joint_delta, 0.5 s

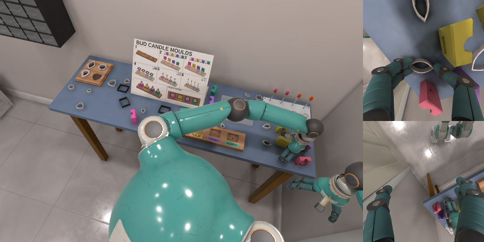R joints 130 103 -68 133 124 -101 -27, 333 -280 211, 0 0 -100, 0 100 0, 126, tips 0 -75 146, 12 74 147, -12 74 147. L joints 124 8 -86 42 -79 84 62, 559 -143 20, 0 -1 -100, 100 4 0, 41, tips 0 29 146, 12 -28 146, -12 -30 146. Torso joints 366. Base. Camera -112 -104 929, 39 39 -83, 74 -68 3

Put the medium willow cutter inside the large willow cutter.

R500499500500500500500500 L564549531519530568491485t500497499i500503499m500503499 B500500500
